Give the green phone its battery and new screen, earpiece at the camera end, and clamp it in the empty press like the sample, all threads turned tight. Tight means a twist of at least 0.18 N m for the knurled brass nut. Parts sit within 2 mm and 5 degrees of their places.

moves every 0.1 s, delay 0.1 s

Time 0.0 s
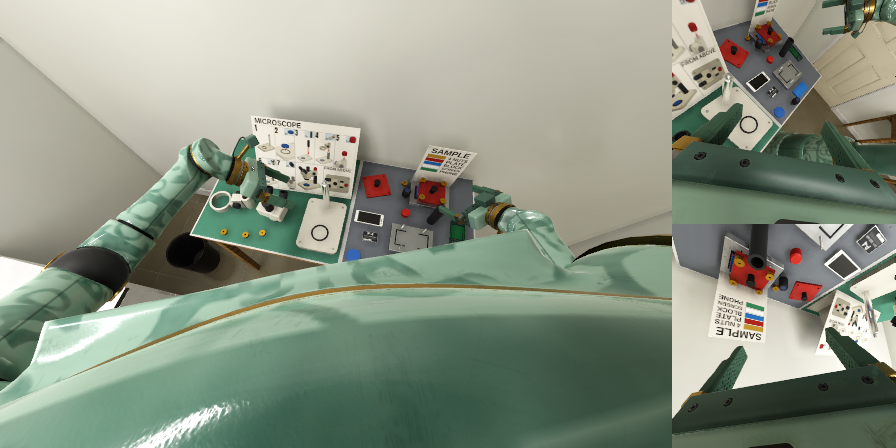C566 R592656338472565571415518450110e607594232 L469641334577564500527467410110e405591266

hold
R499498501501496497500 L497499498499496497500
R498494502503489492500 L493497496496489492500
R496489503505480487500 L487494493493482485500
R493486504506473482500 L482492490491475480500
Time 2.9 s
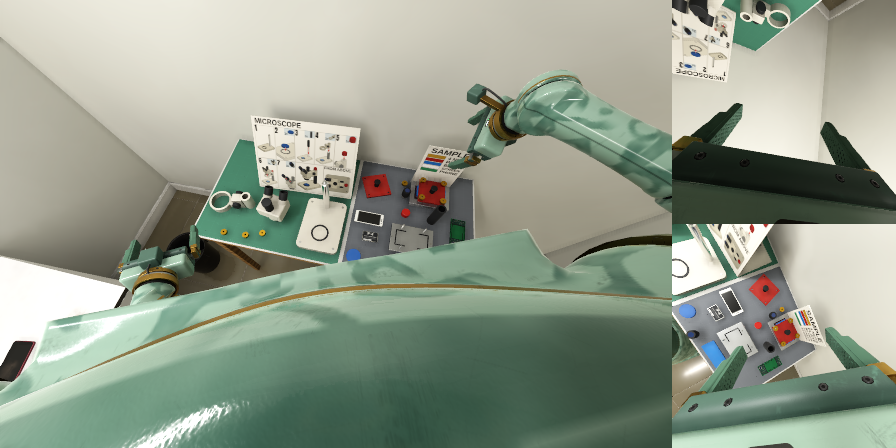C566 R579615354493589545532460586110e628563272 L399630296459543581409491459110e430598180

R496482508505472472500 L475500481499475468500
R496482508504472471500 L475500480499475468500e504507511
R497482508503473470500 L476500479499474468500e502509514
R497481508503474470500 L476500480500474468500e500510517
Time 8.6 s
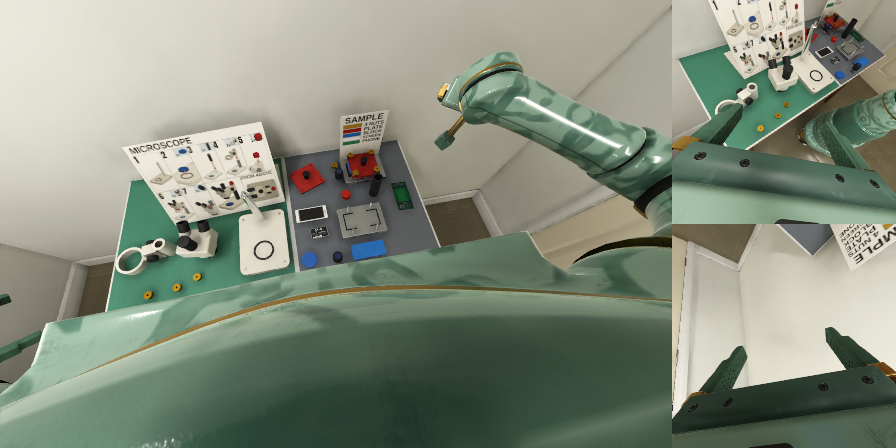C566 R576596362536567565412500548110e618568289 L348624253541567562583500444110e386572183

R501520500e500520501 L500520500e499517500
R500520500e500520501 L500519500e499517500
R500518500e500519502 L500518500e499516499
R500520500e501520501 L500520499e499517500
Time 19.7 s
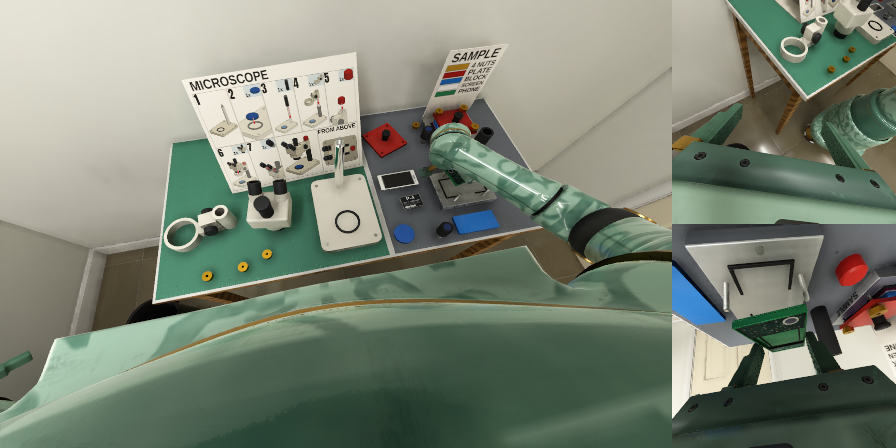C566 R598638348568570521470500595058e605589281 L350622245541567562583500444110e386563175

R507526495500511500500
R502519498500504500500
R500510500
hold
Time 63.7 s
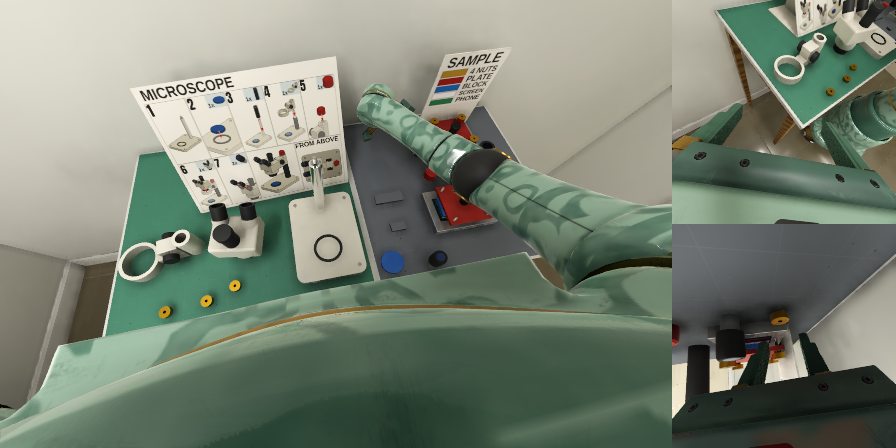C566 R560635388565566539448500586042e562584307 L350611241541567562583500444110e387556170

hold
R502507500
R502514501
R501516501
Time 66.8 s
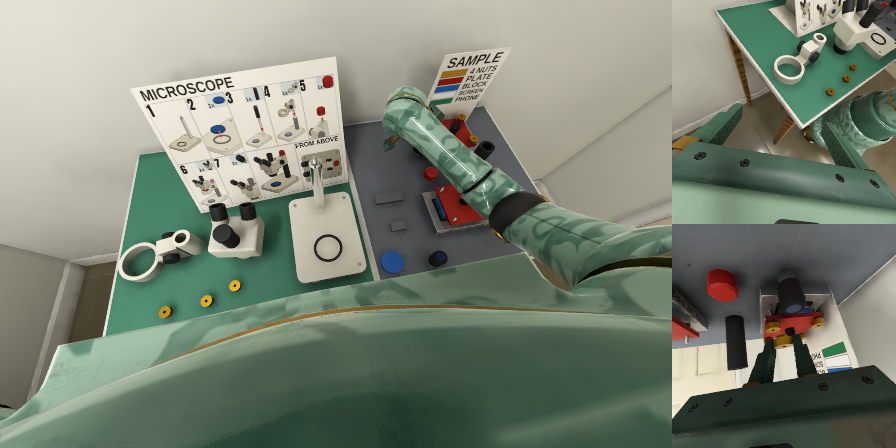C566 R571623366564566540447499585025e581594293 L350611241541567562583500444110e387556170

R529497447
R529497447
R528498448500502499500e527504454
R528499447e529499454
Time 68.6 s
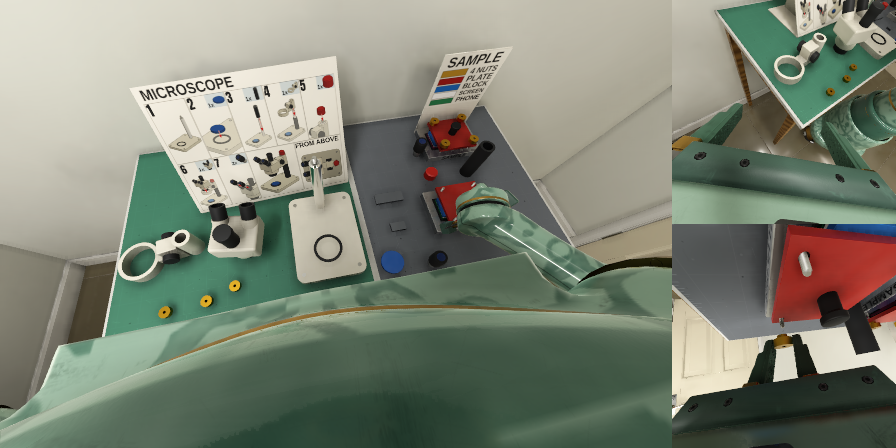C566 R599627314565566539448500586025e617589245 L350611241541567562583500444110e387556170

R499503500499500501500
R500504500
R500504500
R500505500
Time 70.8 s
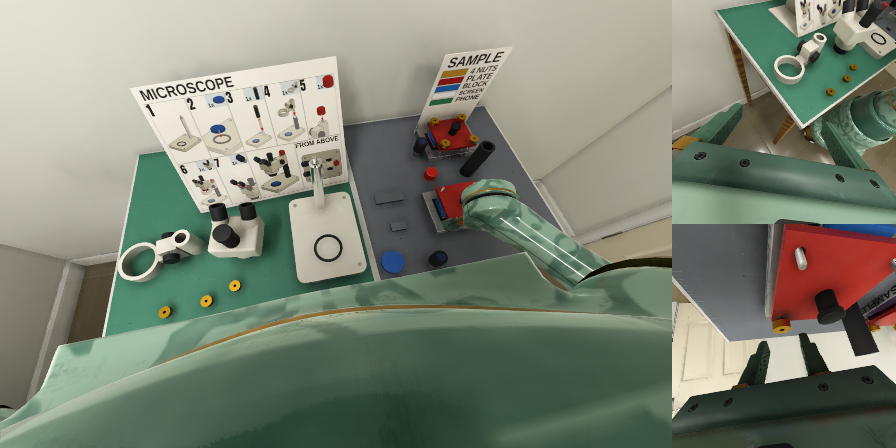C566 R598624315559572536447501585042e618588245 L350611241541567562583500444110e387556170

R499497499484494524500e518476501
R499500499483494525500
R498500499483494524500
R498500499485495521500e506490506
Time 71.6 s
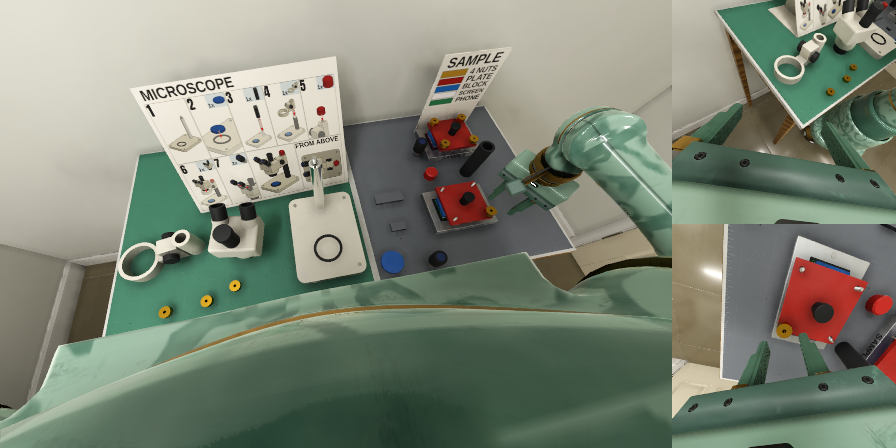C566 R597623314502600502435500576042e627575248 L350611241541567562583500444110e387556170

R500503499
hold
hold
hold
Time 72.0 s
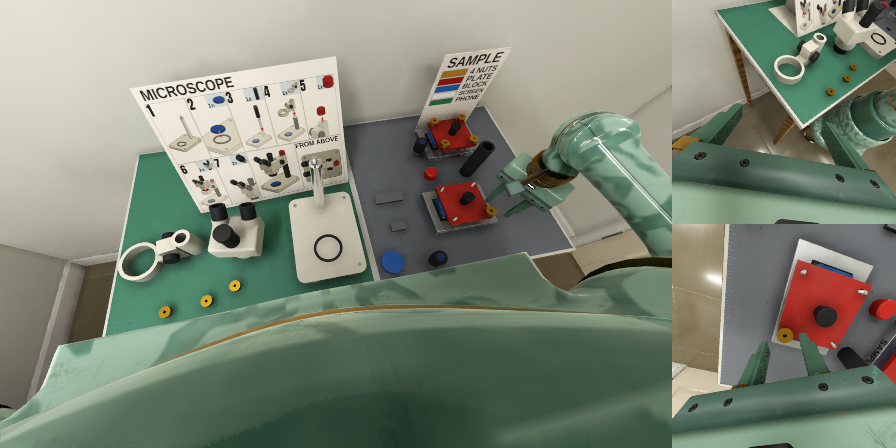C566 R597625314500600500435500576042e627576248 L350611241541567562583500444110e387556170

R499509500e495508499
R498518500499500499500e491514499
R498519500e490514499
R499515500
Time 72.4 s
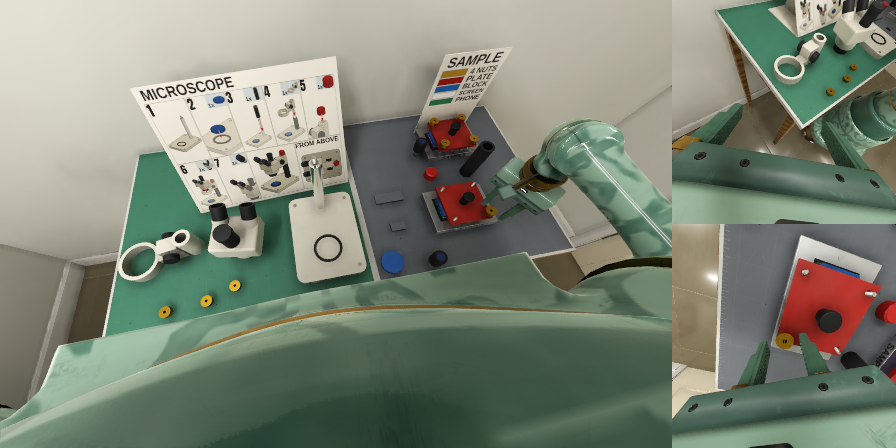C566 R597630314501600499435501576042e625579248 L350611241541567562583500444110e387556170

R500508500
hold
R500500500
R500500500500500500460
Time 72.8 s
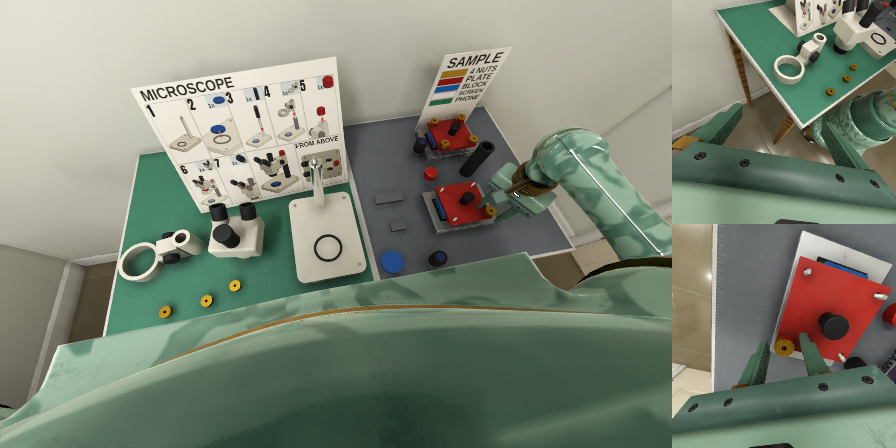C566 R597633314501600499435501576042e623582247 L350611241541567562583500444110e387556170

R500500499500500500460
R500499500500500500475
hold
hold
hold
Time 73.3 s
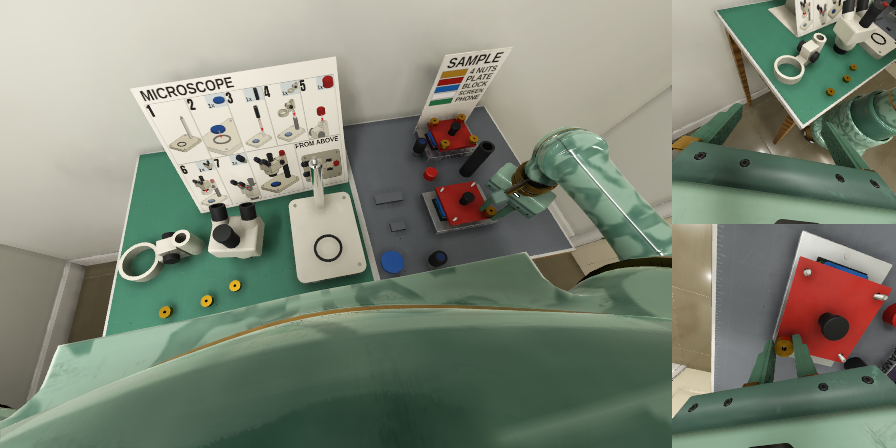C566 R597633314501600499435501576024e623582247 L350611241541567562583500444110e387556170

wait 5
R501498500
hold
hold
R500498500500523500500
R500498500501545500500e502498501
R500500500501553500500
R500500500500553500500e501498501
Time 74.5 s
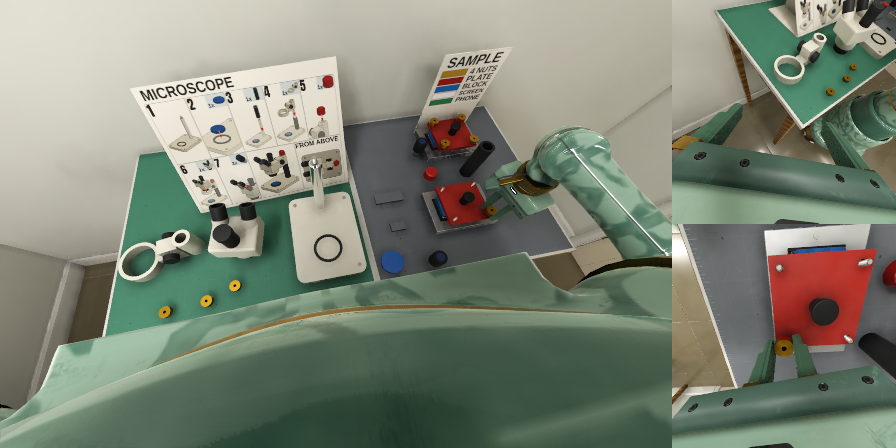C566 R597633314501600500483500598024e624580247 L350611241541567562583500444110e387556170

R500500500500553500500
R500500500500554500500e502498500
R501500500500554501500
R501499500501554501500e502497500
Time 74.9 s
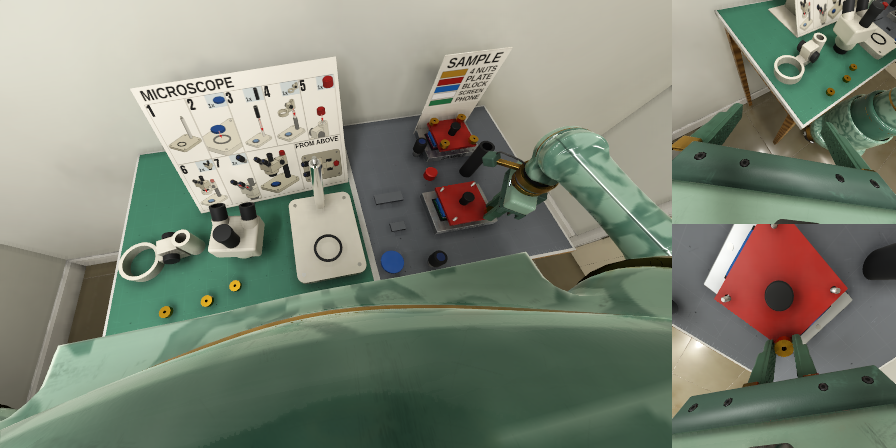C566 R597633314500600499559500581024e625579248 L350611241541567562583500444110e387556170

R501499499500554500500
R501500499500553500500e501498501
R501500500500553500500
R500500499500553500500e501498500
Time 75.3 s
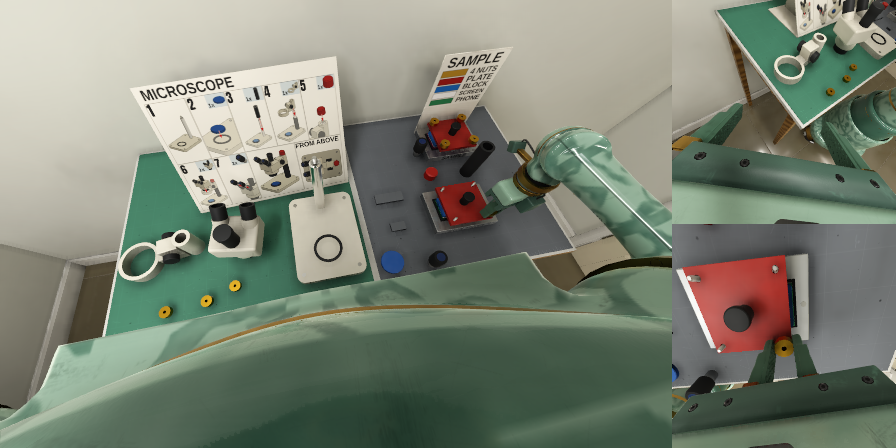C566 R597633314500600499597500523024e625578248 L350611241541567562583500444110e387556170

R500500499500554500500
R501500499500553500500e501498500
R501500499500554500500
R500500499500554500500e501499500
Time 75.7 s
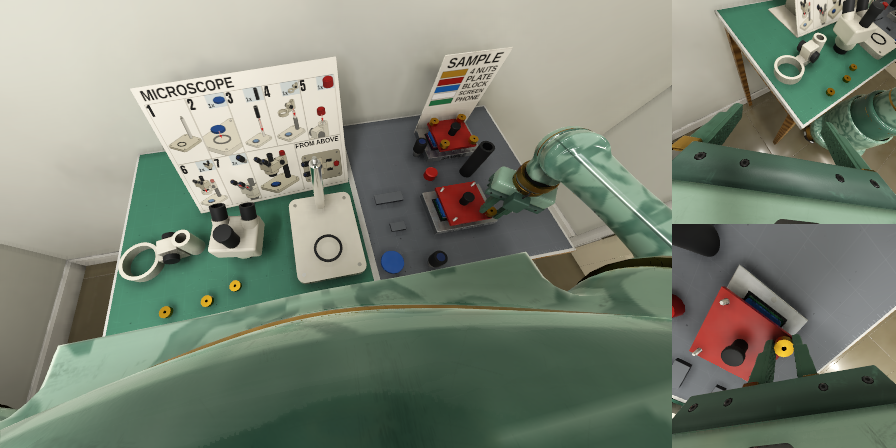C566 R597633314500600499584499446024e626577248 L350611241541567562583500444110e387556170

R500500499500554500500
R500500499500553500500e502498500
R500499499500554500500
R500499499500546500510e501498500
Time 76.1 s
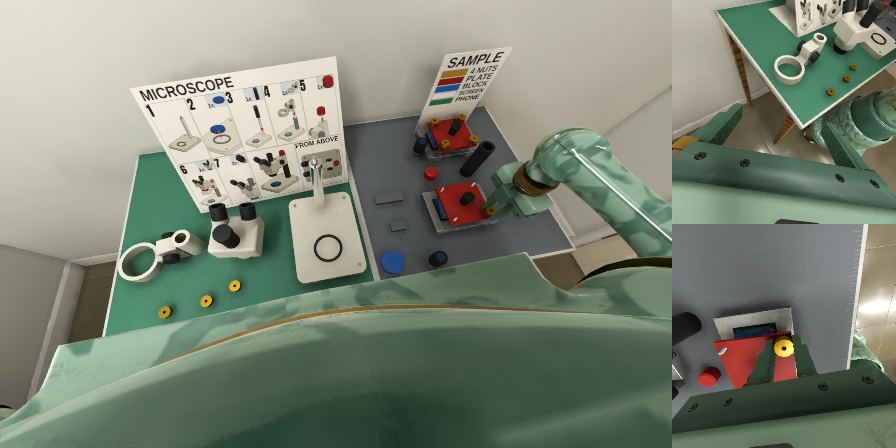C566 R597633314500600499518499402024e627576248 L350611241541567562583500444110e387556170

R500499499500508500509
R500499499500468500500e499502499
R500500500500448500500
R500500500500444500500e498503499
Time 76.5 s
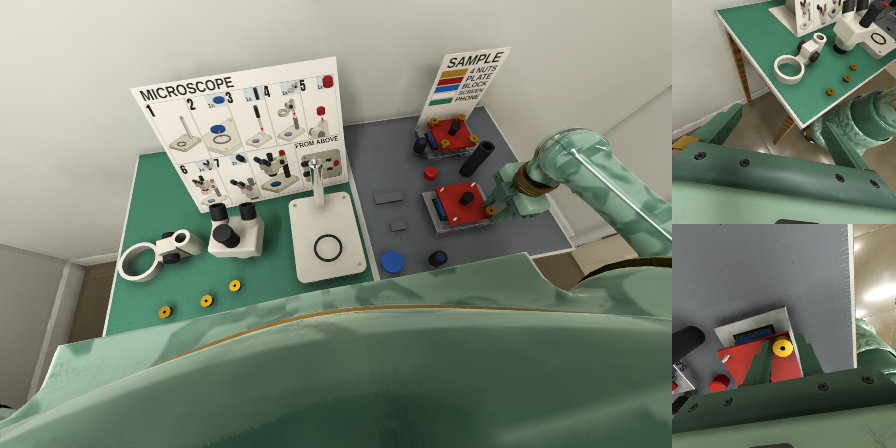C566 R597633314500600499524499403033e627576249 L350611241541567562583500444110e387556170

R500499500500443500500e497504499
R500499500500444500500
R500500500500445499500e498503500
R500500500500444499500
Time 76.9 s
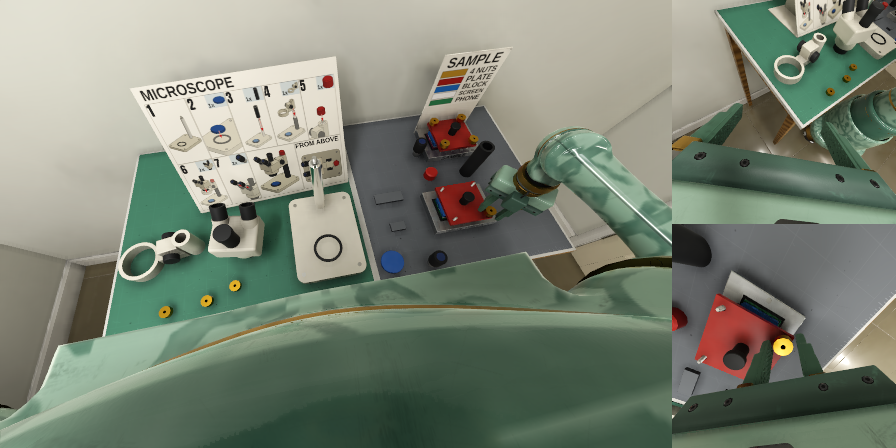C566 R597633314500600500589499454033e626577248 L350611241541567562583500444110e387556170

R500500500499445500500e498504500
R500500500499444500500
R500500500500444500500e498503499
R500500500500444500500e497503499
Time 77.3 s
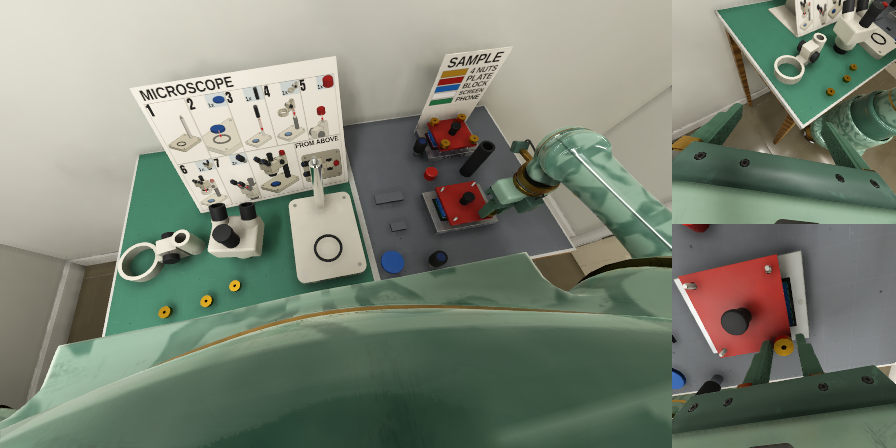C566 R597633314500600499594500535033e625578248 L350611241541567562583500444110e387556170

R500500499500445500500e497504499
R500500500500445499500
R500500500500445499500e498503500
R500499500499444500500e497504500
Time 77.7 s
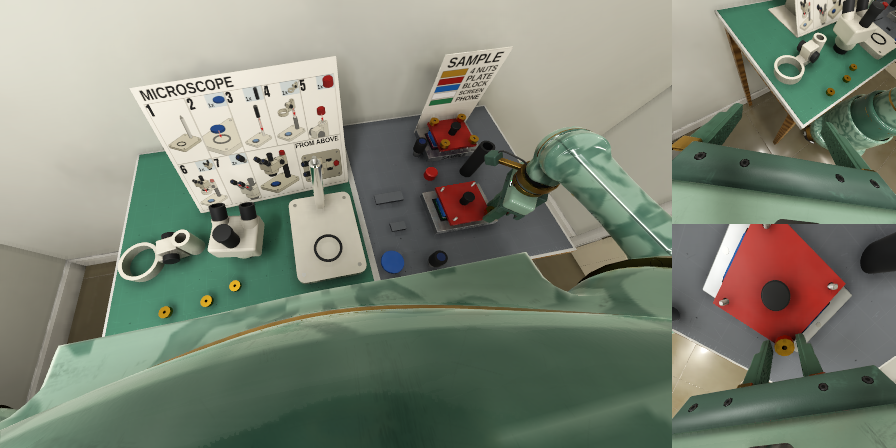C566 R597633314501600500537500593033e625579247 L350611241541567562583500444110e387556170

R500500499499445500500
R500500500500445500500e498503499
R500500500500444500500
R500499500500445500500e497504499
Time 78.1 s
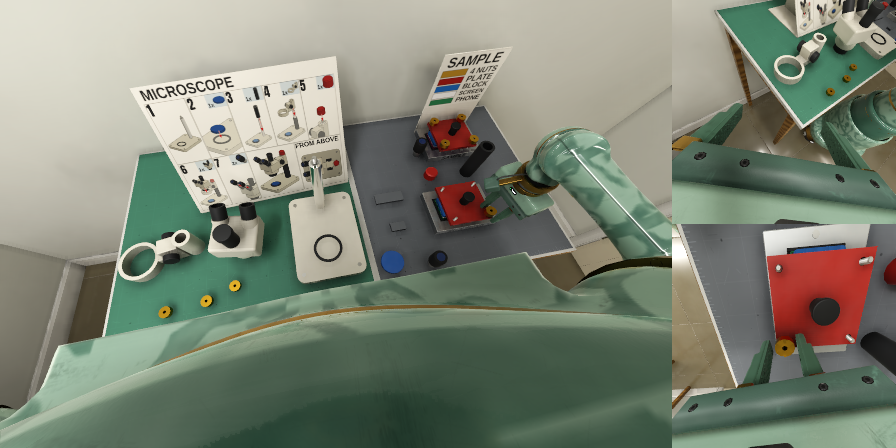C566 R597633314500600499447501585033e624581247 L350611241541567562583500444110e387556170

R501499500500444500500
R500500500500445500500e497504499
R500500500500444500500
R500500500500445500500e497504499
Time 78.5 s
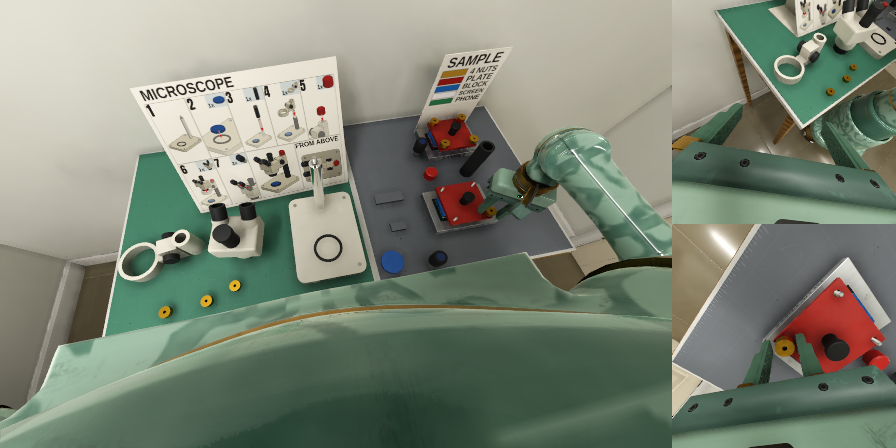C566 R597633314500600499404501527033e623582247 L350611241541567562583500444110e387556170

R500500500500445500500e496505499
R500500500500444500500
R500500500500444500500e497503499
R500500499499448500500e496505499
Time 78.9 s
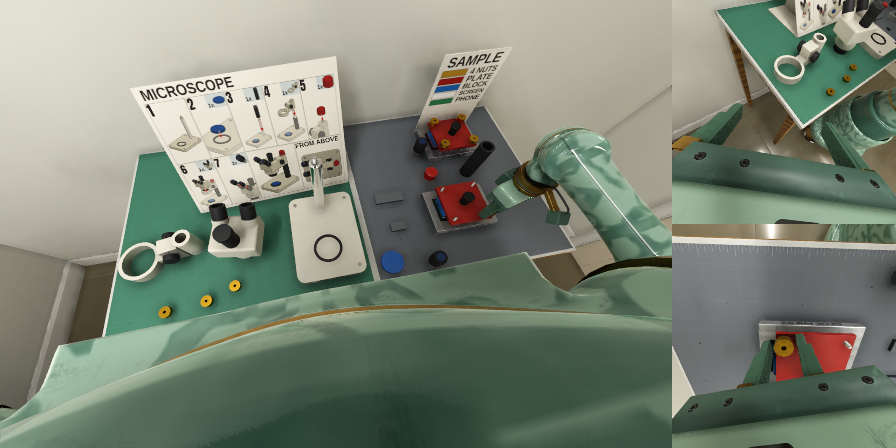C566 R597633314500600499416500446033e622583247 L350611241541567562583500444110e387556170

R500500500500468500500
R500500500500489500500
hold
hold
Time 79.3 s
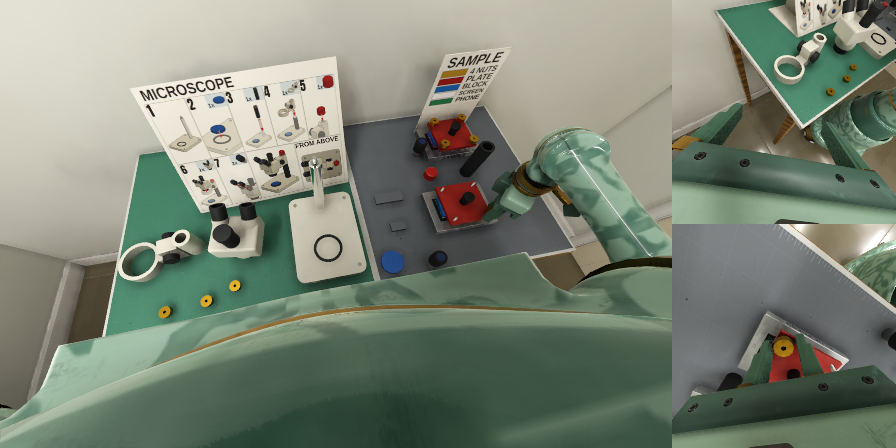C566 R597633314501600499443500418033e620585246 L350611241541567562583500444110e387556170

hold
hold
R500500500500522500467
R500500500500544500500e502497500
R500500500500552500500
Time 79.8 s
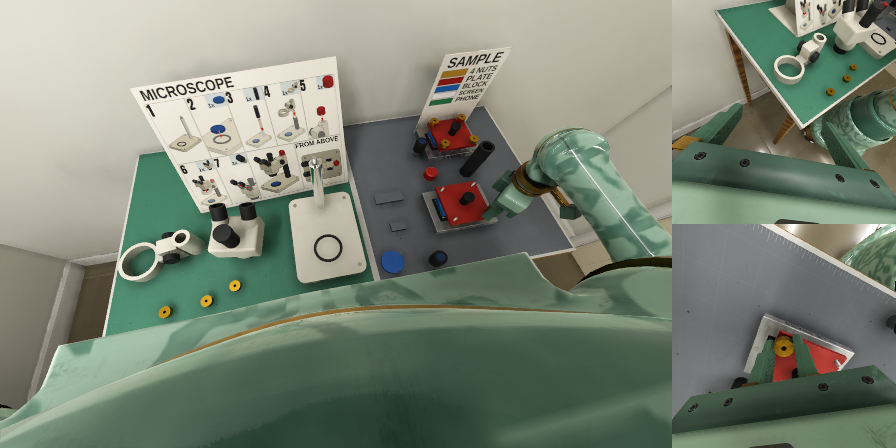C566 R597633314501600499426500433025e621584247 L350611241541567562583500444110e387556170

R500499500501551500500e502498500
R500500500501551500500
R500500500500552500500e502498500
R500499500500553500500
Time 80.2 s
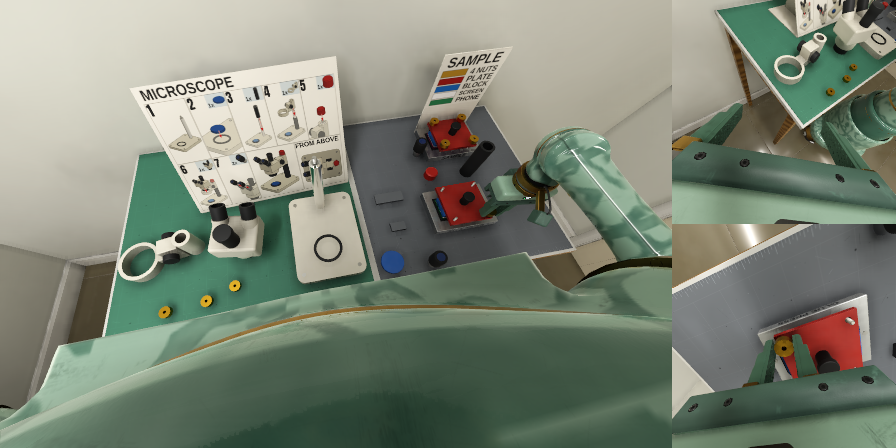C566 R597633314500600499400500504025e622583247 L350611241541567562583500444110e387556170

R500499500501553500500e502497500
R500499500501551500500e501499500
R500499500500551500500
R501499500500551500500e502497501
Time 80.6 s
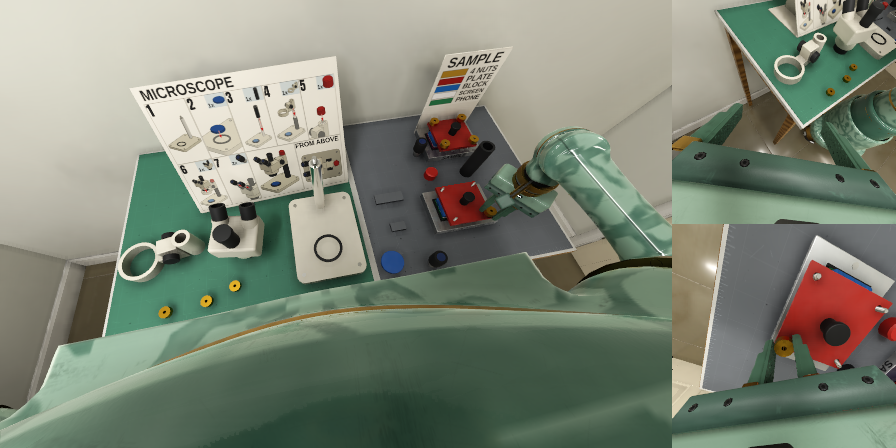C566 R597633314500600499432501574025e623581247 L350611241541567562583500444110e387556170

R501499500501552500500
R501499500501552500500e501498500
R501499500500552500500
R501499500500552500500e501498500
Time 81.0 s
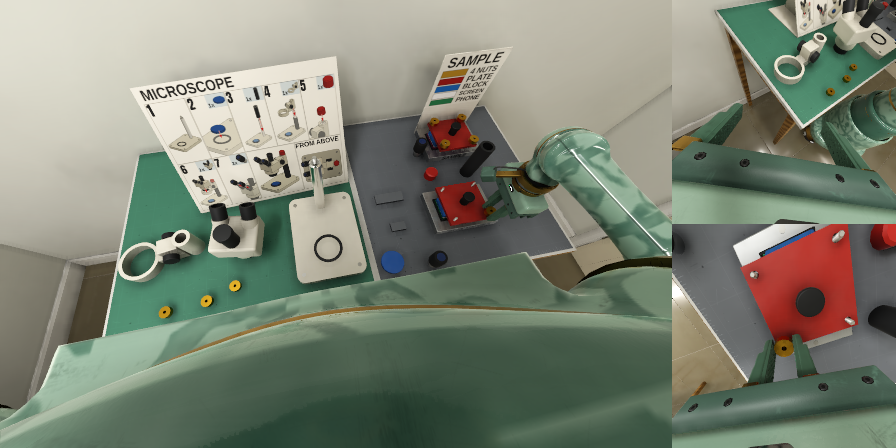C566 R597633314500600499504501600025e624580247 L350611241541567562583500444110e387556170

R501499499501551499500
R501499499501552499500e501498500
R501499499500552500500
R501499499500552500500e502498500
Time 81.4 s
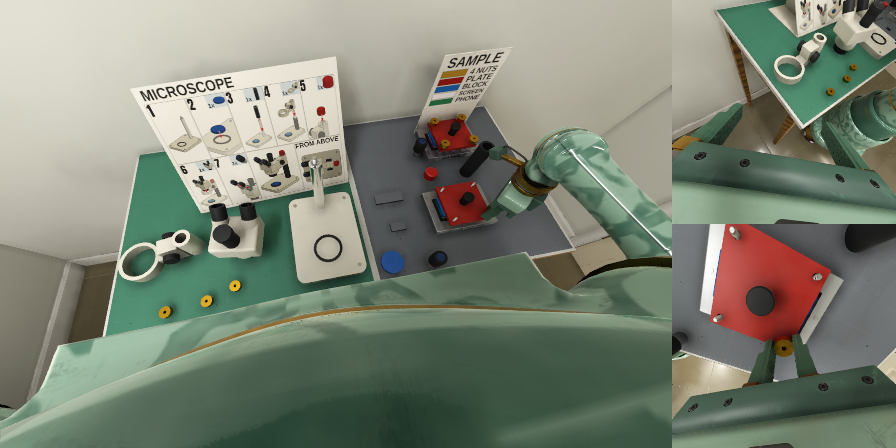C566 R597633314500600499573500568025e624579248 L350611241541567562583500444110e387556170

R501499499500552500500
R500499499500551500500e501498500
R500499499500552500500
R500499499501553500500e501498500
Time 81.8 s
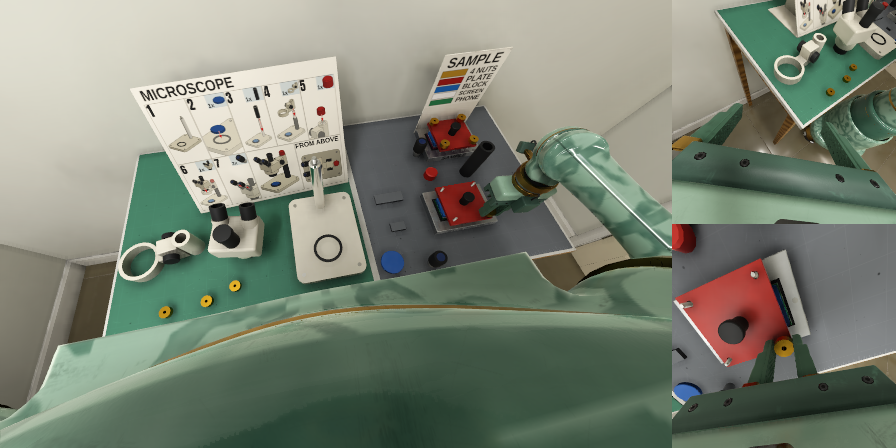C566 R597633314500600499600500497025e625578248 L350611241541567562583500444110e387556170

R500499499501552500500
R500499499500552500500e501499500
R500499499500552500500
R500499499501551500500e502497500
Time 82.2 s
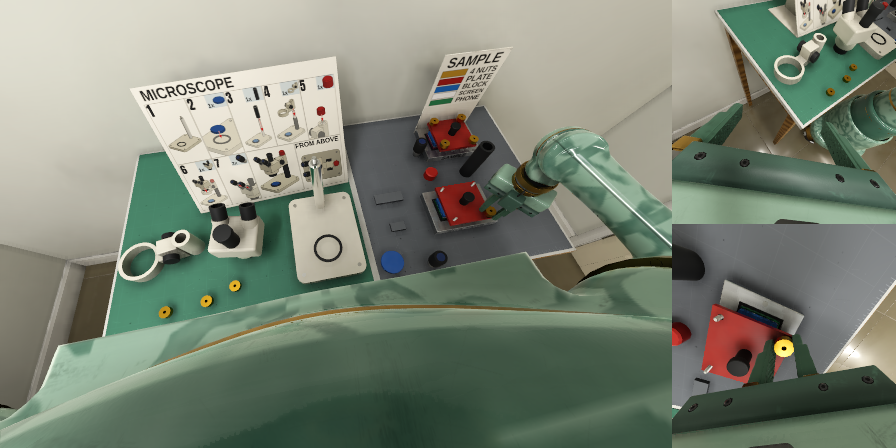C566 R597633314501600499568499427024e626577248 L350611241541567562583500444110e387556170

R500499499500551500500
R500499499500552500500e501499500
R500499499501545500510
R500499500501507500508
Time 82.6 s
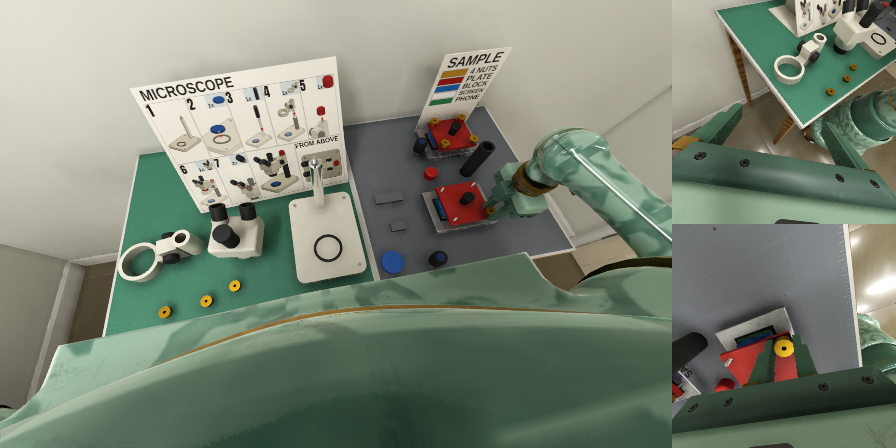C566 R597633314501600499492499400035e627576249 L350611241541567562583500444110e387556170

R500500500500467500500e499502499
R500500500499448500500
R500500500499444500500e498503499
R500500500500444500500
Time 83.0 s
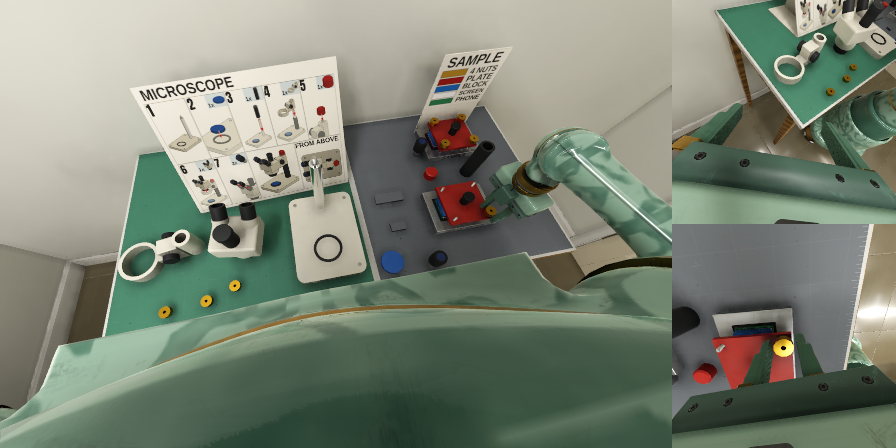C566 R597633314501600499544499410032e627576249 L350611241541567562583500444110e387556170

R500500500500445500500e498504499
R500500500500444500500
R500500500500444500500e498503499
R500499500499445500500e498503499
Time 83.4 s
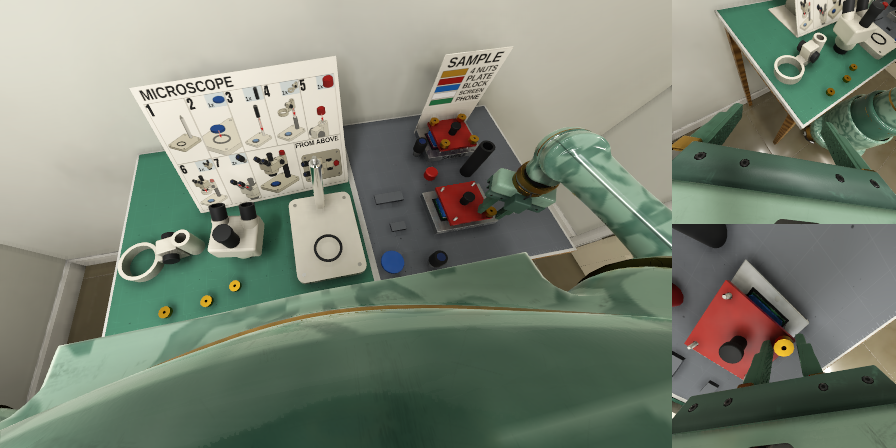C566 R597633314500600500596500472032e626577248 L350611241541567562583500444110e387556170

R500499499499444500500
R500500499500445499500e498503499
R500501500500445499500
R500500500500444500500e497504499
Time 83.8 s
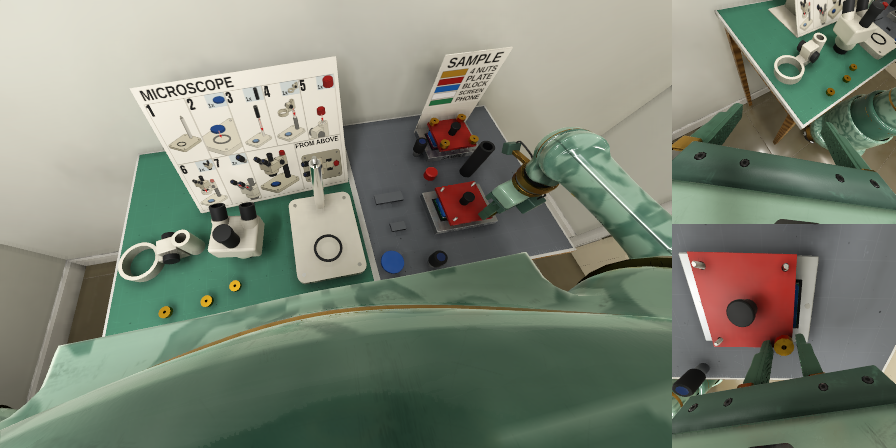C566 R597633314501600499585500553032e625579248 L350611241541567562583500444110e387556170

R500500500500444500500
R500500500500445500500e498503499
R501500500499445500500e498503500
R500500500499444500500
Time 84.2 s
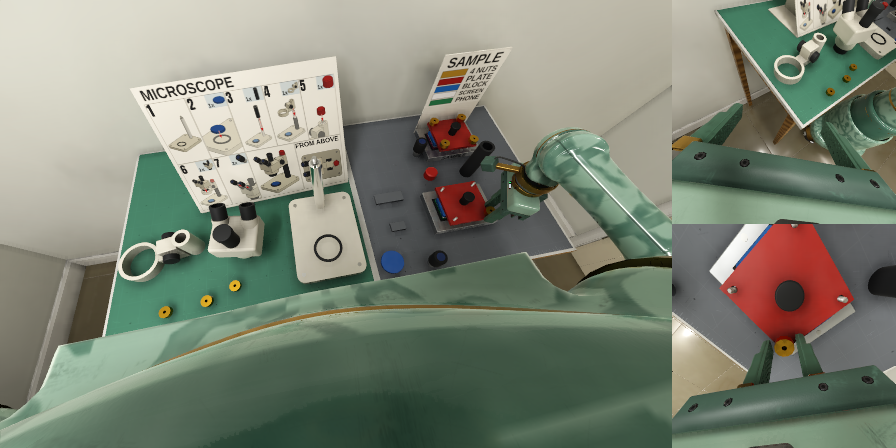C566 R597633314500600499517501599032e624580247 L350611241541567562583500444110e387556170

R500499500500445500500e498503499
R500499500500445500500
R500500500500445500500e497504498
R500500500500445500500
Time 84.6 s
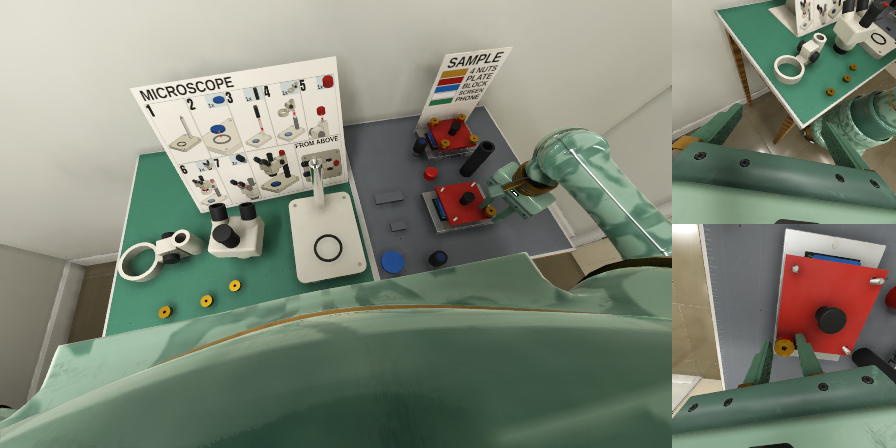C566 R597633314500600499438501579032e623581248 L350611241541567562583500444110e387556170

R500500499500444500500e497504498
R500500500500444500500
R500500500500445500500e497504499
R501500500500445500500
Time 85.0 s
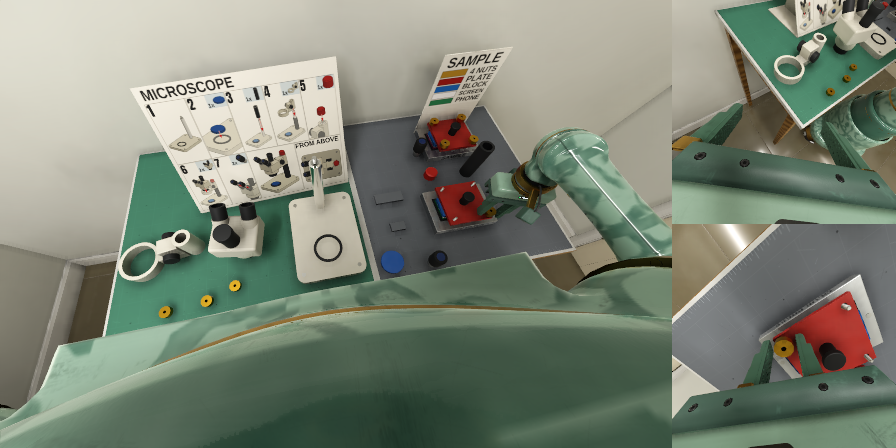C566 R597633314501600499400501497032e622583247 L350611241541567562583500444110e387556170

R500500500500444500500e497504499
R500500500500445500500
R500499500500448500500e497504499
R501499499500467500500
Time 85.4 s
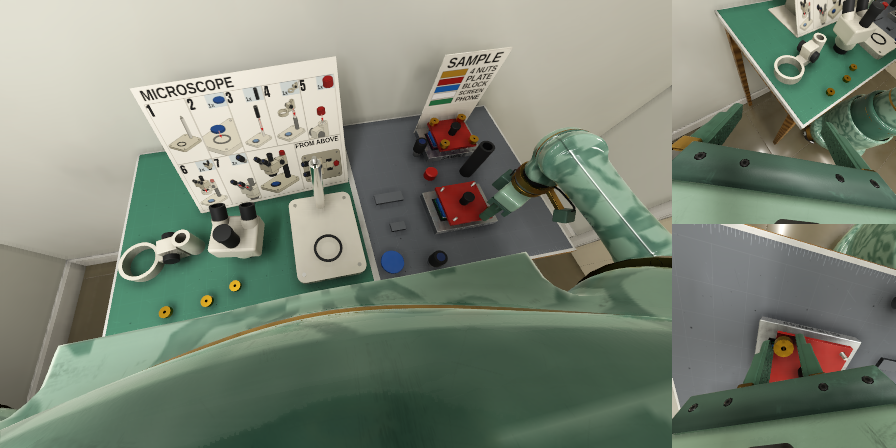C566 R597633314501600499434500425032e621584247 L350611241541567562583500444110e387556170

R500500499500488500500
hold
hold
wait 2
R500500500500522500467
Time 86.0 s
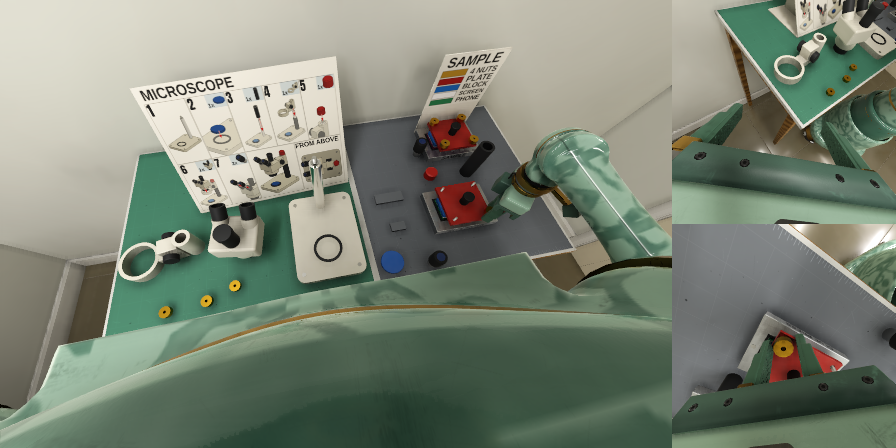C566 R597633314501600499442500418032e621584246 L350611241541567562583500444110e387556170

R500500500500543500500e502498501
R500500500500552500500
R500500500500552500500e501498500
R500500500500552500500
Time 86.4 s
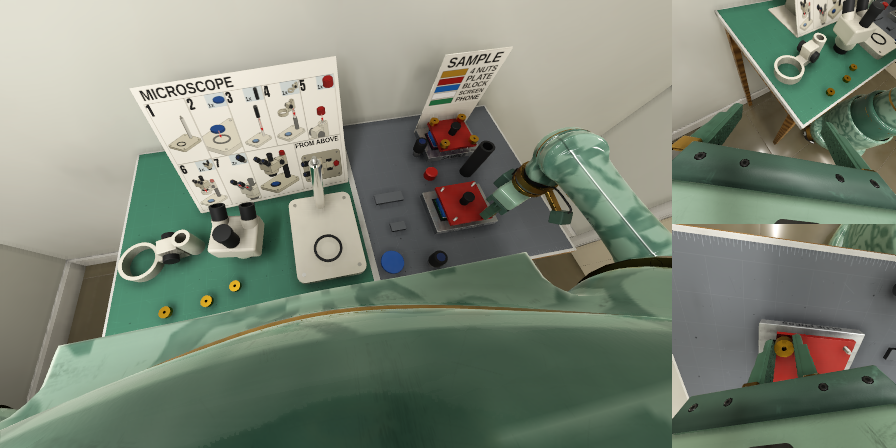C566 R597633314501600499406500466025e622583247 L350611241541567562583500444110e387556170

R500500500501552500500e501498500
R500500500501552500500
R500500500500551500500e502499500
R500500500500552500500
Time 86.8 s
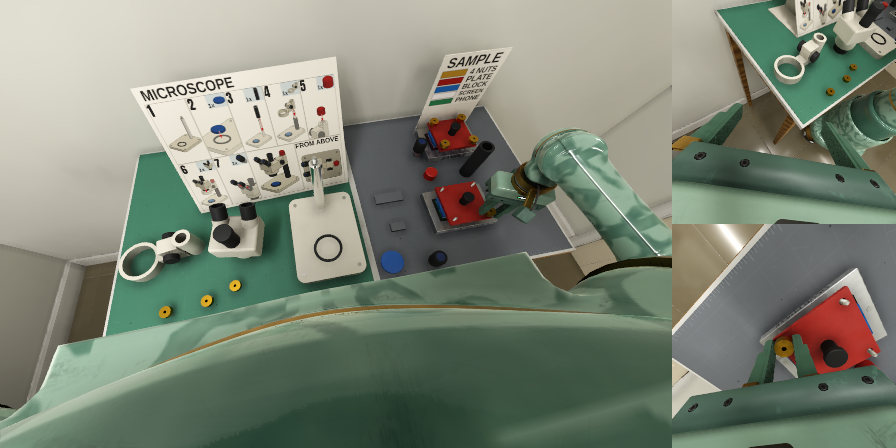C566 R597634314501600499406501533025e623582247 L350611241541567562583500444110e387556170

R500500500501552500500e501499500
R501500500501552500500
R501500500501551500500e501499499
R501500500501552500500
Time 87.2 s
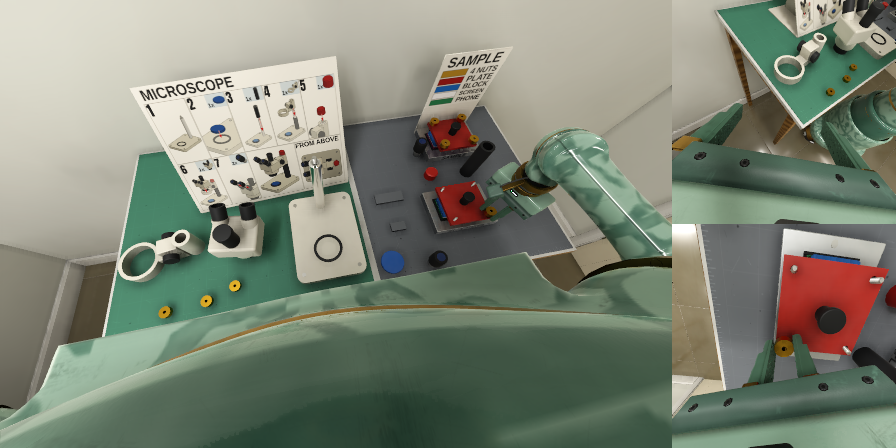C566 R597633314501600499457501590025e624581247 L350611241541567562583500444110e387556170

R501500500501552500500e500499499
R501500500501552500500
R501500499501552500500e500499499
R501500499501551500500
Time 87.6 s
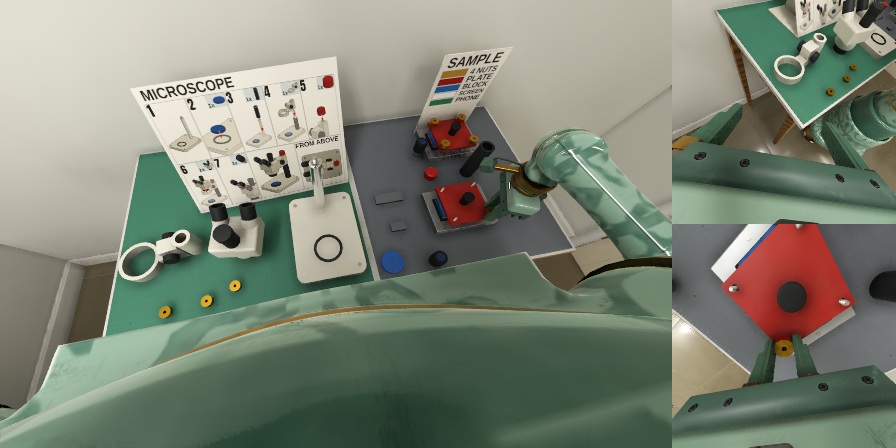C566 R597634314500600499533501594025e624580248 L350611241541567562583500444110e387556170

R501500499500552500500e501499500
R501500499500552500500
R501500499500552500500e501499500
R500500499500552500500
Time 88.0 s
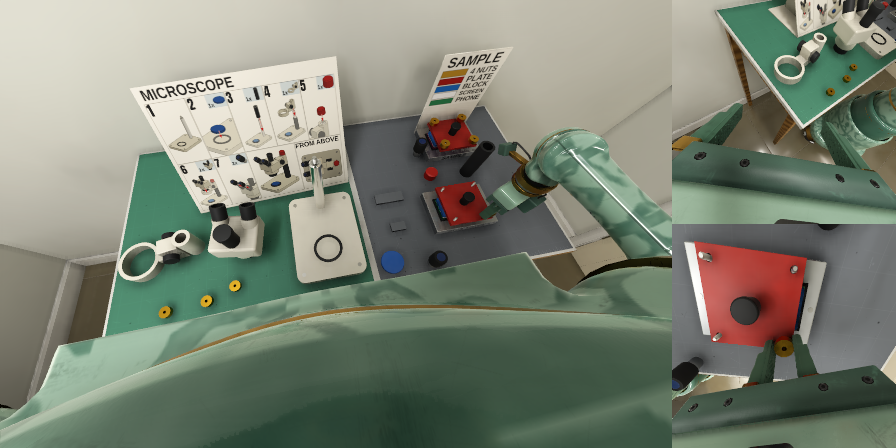C566 R597634314500600499590500544025e625579248 L350611241541567562583500444110e387556170

R500500499500552500500e501499500
R500500499500552500500
R500500499500553500500e500499499
R500500499500551500500
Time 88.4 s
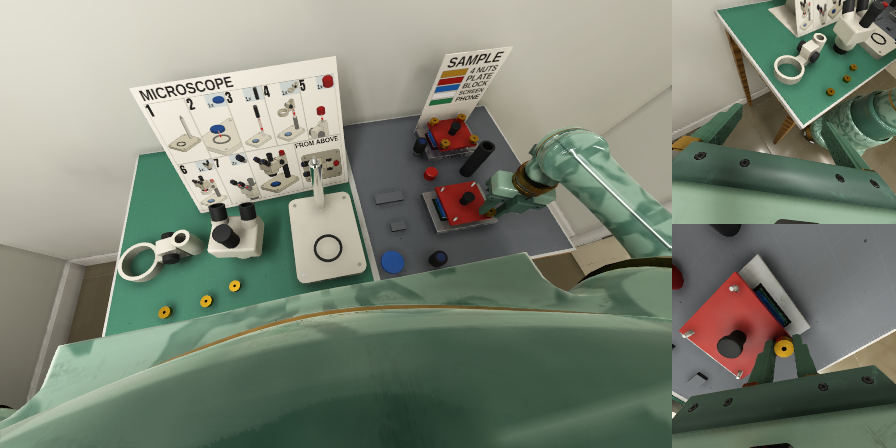C566 R597633314500600499594500467025e626578248 L350611241541567562583500444110e387556170

R500500499500552500500e501499500
R500500499501551499500
R500500499501551499500e501499499
R500500499500552500500
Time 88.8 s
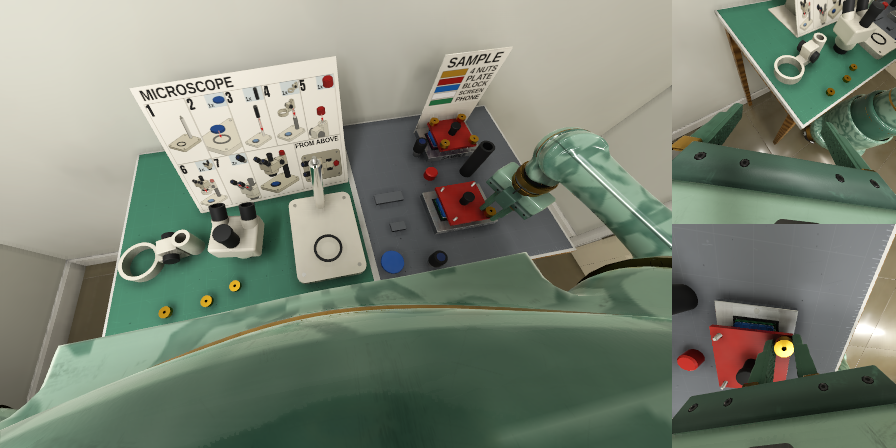C566 R597634314501600499544499410025e626577248 L350611241541567562583500444110e387556170

R500500499500544501510e500500500
R500500499500507500508
R500499500500467500500e498502499
R500499501500448500500
